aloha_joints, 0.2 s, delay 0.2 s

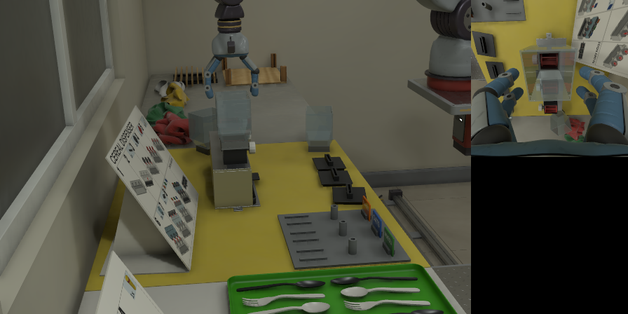R joints -15 48 70 0 62 15, 889 186 300, 0 1 -100, 100 0 0, 96, tips 18 -56 147, 18 56 147, -18 55 147, -18 -56 147. Torso joints 517. Base. Camera 976 1718 649, -5 -94 -33, -100 7 -4
[-0.269, 0.838, 1.218, 0.007, 1.080, 0.269, 0.76, 0.018, -0.056, 0.147, 0.018, 0.056, 0.147, -0.018, 0.055, 0.147, -0.018, -0.056, 0.147, 0.517, 0.000, 0.000, 0.000]

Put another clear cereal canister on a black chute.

[-0.148, 0.805, 1.226, 0.003, 1.107, 0.344, 0.76, 0.018, -0.056, 0.147, 0.018, 0.056, 0.147, -0.018, 0.056, 0.147, -0.018, -0.056, 0.147, 0.517, 0.000, 0.000, 0.000]
